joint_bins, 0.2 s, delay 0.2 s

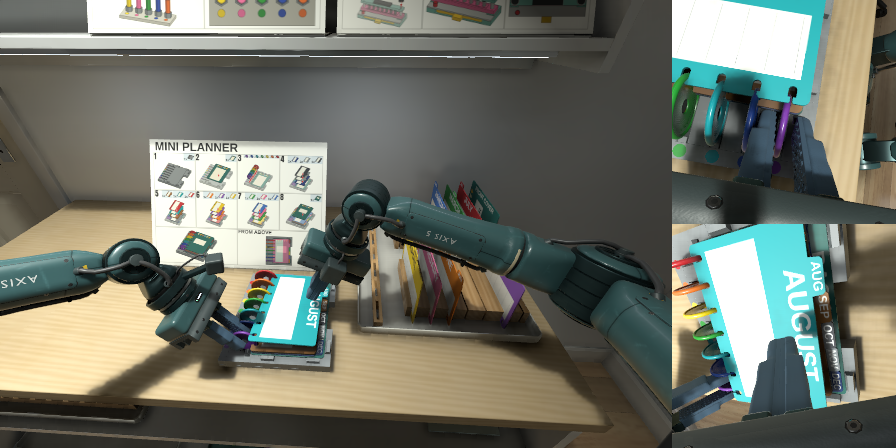R joints 70 26 -72 95 -100 76 73, 481 -6 85, 6 41 -91, -14 -90 -41, 0. L joints 89 52 -108 103 -62 51 -64, 426 126 47, -9 -58 -81, -99 16 0, 15. Torso joints 346. Base. Head -6 35. Camera 117 -9 491, 81 -9 -57, -11 -99 0

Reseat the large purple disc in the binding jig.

128 128 128 128 128 128 128 1 128 128 128 128 128 128 128 0 128 128 128 128 128 128
